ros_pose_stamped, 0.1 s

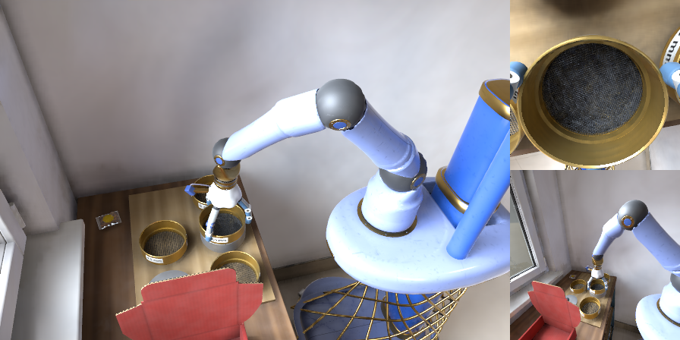R 495 -117 87, 7 -5 -100, -64 -77 -1, 128, tips 0 -73 148, 62 35 148, -63 35 148. Base. Camera 604 665 1005, -18 -71 -68, -97 22 2
pose: {position: {x: 0.4954, y: -0.1174, z: 0.0870}, orientation: {x: 0.940, y: -0.340, z: 0.041, w: 0.010}}
gripper: {position: 0.1284}
thumb: {thumb_x: 0.0000, thumb_y: -0.0732, thumb_z: 0.1476}
index: {index_x: 0.0620, index_y: 0.0350, index_z: 0.1477}
middle: {middle_x: -0.0629, middle_y: 0.0352, middle_z: 0.1476}
base: {forward: 0.0000, left: 0.0000, turn_left: 0.000}

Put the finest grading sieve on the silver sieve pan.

pose: {position: {x: 0.4948, y: -0.1152, z: 0.0958}, orientation: {x: 0.940, y: -0.340, z: 0.041, w: 0.010}}
gripper: {position: 0.1307}
thumb: {thumb_x: 0.0000, thumb_y: -0.0752, thumb_z: 0.1476}
index: {index_x: 0.0630, index_y: 0.0360, index_z: 0.1478}
middle: {middle_x: -0.0639, middle_y: 0.0362, middle_z: 0.1477}
